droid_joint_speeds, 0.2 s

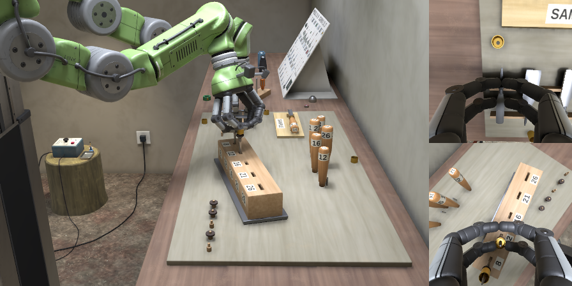R joints -48 2 50 55 102 139 -53, 461 69 130, 26 -31 -91, -77 -64 0, 0, tips 18 -8 130, 18 5 130, -18 14 130, -18 -14 131. L joints 42 9 42 40 146 109 -167, 449 527 21, 3 0 -100, 0 -100 0, 0, tips 18 9 131, 18 -7 131, -18 -13 131, -18 14 131. Torso joints 802. Base. Camera 472 -992 535, -7 92 -38, 100 6 -3

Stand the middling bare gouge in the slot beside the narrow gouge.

[0.00, 0.01, -0.05, 0.01, 0.03, -0.04, 0.04, 1.00, 0.000, 0.000, 0.000, 0.000, 0.000, 0.000, 0.000, 0.000, 0.000, 0.000, 0.000, 0.000, 0.00, 0.00, 0.00, 0.00, 0.00, 0.00, 0.00, 1.00, 0.000, 0.007, -0.007, 0.000, 0.007, -0.009, 0.000, 0.017, -0.011, 0.000, -0.019, -0.012, 0.000, 0.000, 0.000, 0.00]
